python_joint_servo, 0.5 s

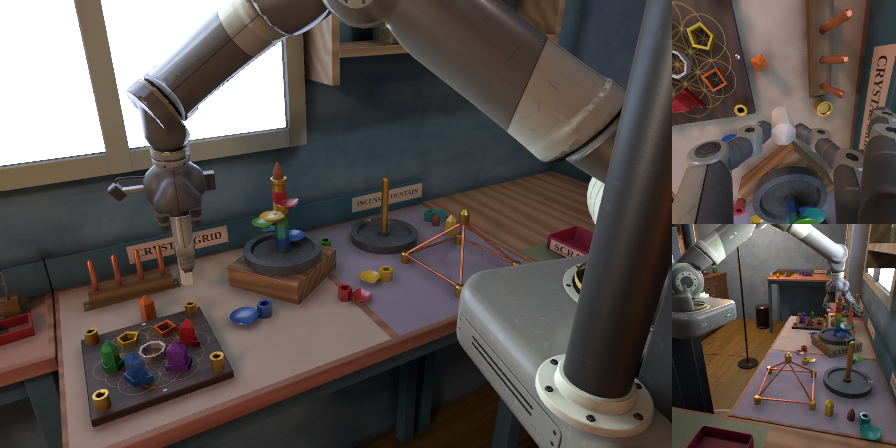R joints -59 47 -14 75 -9 64 23, 516 514 104, 11 1 -99, 99 8 11, 25, tips 0 -26 176, 30 109 170, 0 22 178, -30 107 170. Torso joints 768. Camera -316 446 519, 88 -23 -42, -25 -97 -1
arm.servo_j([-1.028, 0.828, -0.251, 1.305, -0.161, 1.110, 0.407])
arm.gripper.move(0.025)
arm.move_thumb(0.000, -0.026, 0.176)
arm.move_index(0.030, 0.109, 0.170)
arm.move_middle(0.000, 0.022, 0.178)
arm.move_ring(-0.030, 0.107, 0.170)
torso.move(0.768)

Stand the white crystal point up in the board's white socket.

arm.servo_j([-1.227, 0.735, -0.298, 1.400, -0.183, 1.151, 0.684])
arm.gripper.move(0.010)
arm.move_thumb(0.000, -0.018, 0.173)
arm.move_index(0.030, 0.108, 0.171)
arm.move_middle(0.000, 0.010, 0.174)
arm.move_ring(-0.030, 0.098, 0.176)
